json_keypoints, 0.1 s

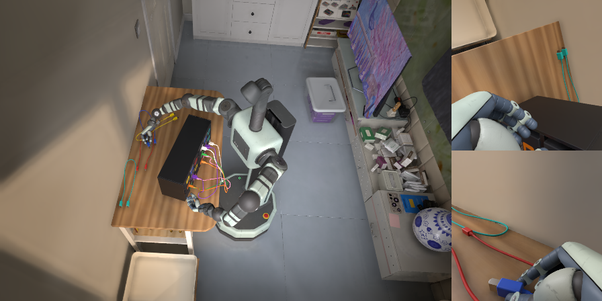R 501 -487 12, 18 73 -66, 97 -25 -1, 2, tips 13 28 105, 13 49 106, 6 36 59, -8 34 52. L 467 61 187, 3 -100 8, -50 5 87, 24, tips 12 -21 104, 18 -58 106, 3 -57 105, -10 -58 102. Base. Camera 724 689 1658, -32 -45 -83, -85 52 5
{"right": {"points": [478.4, -574.3, 91.1, 489.9, -484.0, 12.2, 511.3, -489.6, 12.0], "thumb": [13.2, 27.6, 105.0], "index": [13.2, 48.6, 106.2], "middle": [5.7, 36.3, 59.0], "ring": [-8.4, 33.8, 52.4]}, "left": {"points": [463.2, 180.6, 177.8, 456.2, 62.1, 206.0, 478.0, 59.9, 168.2], "thumb": [12.5, -21.4, 104.1], "index": [17.6, -57.9, 105.6], "middle": [3.5, -57.3, 105.1], "ring": [-10.4, -57.8, 102.2]}, "base": [0.0, 0.0, 0.000]}

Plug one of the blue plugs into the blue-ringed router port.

{"right": {"points": [479.9, -573.8, 104.4, 492.4, -483.7, 25.5, 511.8, -488.8, 25.3], "thumb": [13.2, 38.6, 102.0], "index": [15.2, 37.6, 102.2], "middle": [5.7, 36.2, 56.6], "ring": [-8.4, 33.8, 50.4]}, "left": {"points": [462.9, 180.7, 177.9, 456.1, 62.3, 206.3, 477.7, 60.0, 168.6], "thumb": [12.6, -21.1, 104.1], "index": [17.6, -57.8, 105.6], "middle": [3.5, -57.5, 105.1]}}
